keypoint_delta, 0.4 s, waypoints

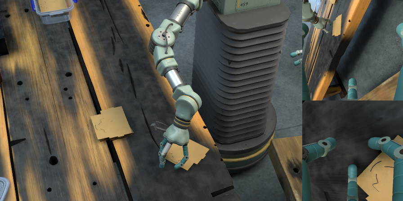R 44 1447 1173, -32 84 -44, 49 55 68, 59, tips 0 -38 146, 32 19 147, -32 19 147. L 564 1267 1491, -86 49 -13, 11 44 89, 142, tips 0 82 147, 71 -41 147, -71 -41 147. Camera 1482, -1 69 72, 100 1 0

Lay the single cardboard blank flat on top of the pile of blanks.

R504505501500501501500501501t500500500i500500500m500500500 L500500500500500500500500500
